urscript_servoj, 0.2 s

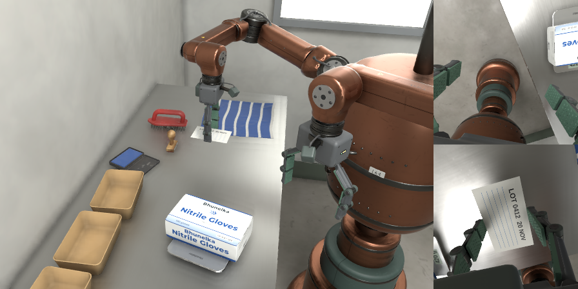R joints 48 100 -40 108 -77 89 -105, 429 -431 1039, 0 0 -100, -77 -64 0, 75. L joints 114 58 -78 113 118 -89 84, 512 89 1159, 0 0 -100, 9 -100 0, 138. Torso joints 393. Camera 1073 500 1742, -48 -67 -56, -82 57 2
servoj([0.8458, 1.7467, -0.7006, 1.8917, -1.3521, 1.5615, -1.8268]) # right
rq_move(116) # right
servoj([1.9816, 1.0042, -1.3626, 1.9665, 2.0557, -1.5620, 1.4684]) # left
rq_move(0) # left
set_torso([0.393])

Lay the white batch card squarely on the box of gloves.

servoj([1.0250, 1.5209, -0.7605, 1.8435, -1.4429, 1.6878, -1.6333]) # right
rq_move(120) # right
servoj([1.9829, 1.0054, -1.3611, 1.9643, 2.0586, -1.5642, 1.4667]) # left
set_torso([0.392])
